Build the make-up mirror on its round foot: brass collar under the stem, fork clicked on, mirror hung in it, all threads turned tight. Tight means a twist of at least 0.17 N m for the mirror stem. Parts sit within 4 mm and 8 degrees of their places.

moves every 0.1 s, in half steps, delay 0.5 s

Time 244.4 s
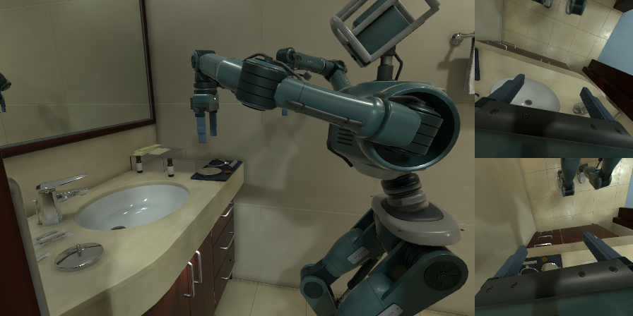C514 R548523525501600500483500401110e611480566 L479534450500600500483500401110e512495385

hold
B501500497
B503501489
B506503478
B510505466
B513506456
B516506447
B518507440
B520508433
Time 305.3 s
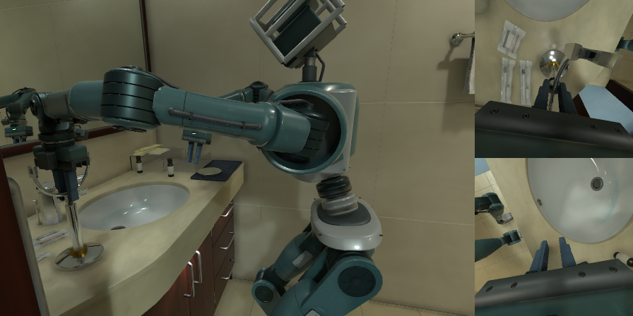C514 R455571515483597482408491538022e526502565 L400561401500600501596500471018e460501357

R503512531
hold
hold
R500498500
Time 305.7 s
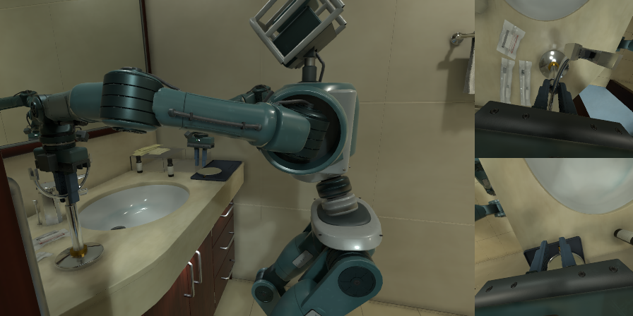C514 R459581540496600495404497528022e530505567 L400561401500600501596500471018e460501357

hold
hold
hold
L498500499
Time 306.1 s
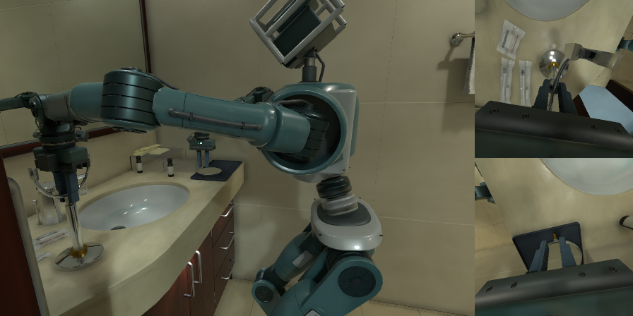C514 R461585549500600499403500524022e530507568 L400561401500600501596500471018e460501357

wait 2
R498512499 L500502500
R498524499 L500504500
R497538501 L500510500
R497548501 L500514500
R499546502 L500520500
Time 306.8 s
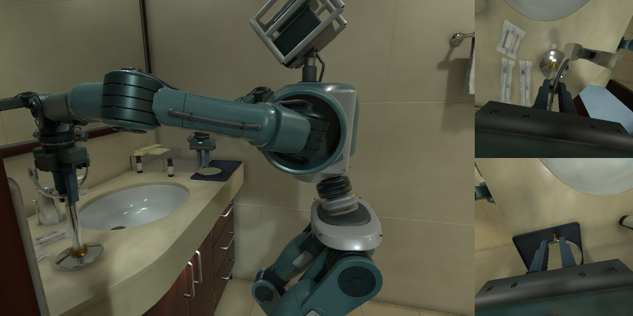C514 R461585549500600499403500524022e530507568 L399561401500600501596500471018e460501357

R500536500e496522500 L501524498
R498526499e497522501 L501526498
R497516501 L499528497
R497508501
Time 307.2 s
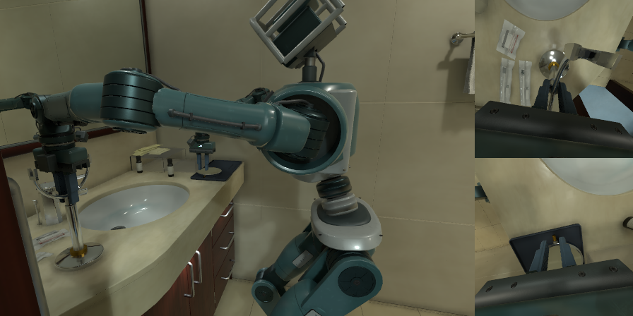C514 R460589549500600499403500524022e529508568 L400562401500600501596500471018e460502357

hold
hold
hold
R498500499501500498500
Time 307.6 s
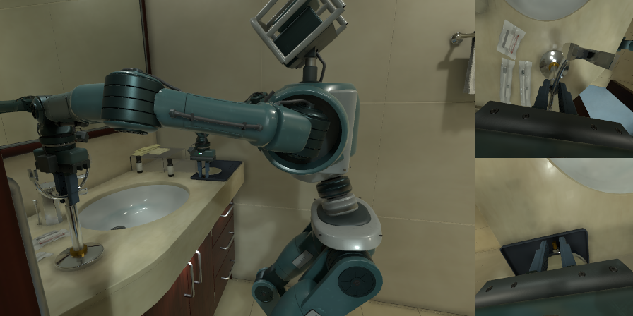C514 R460598549500600499403500524022e527513567 L400562401500600501596501471018e460502357

R498500499501500498478
L501524498
L501520498
L501512498
L501504498
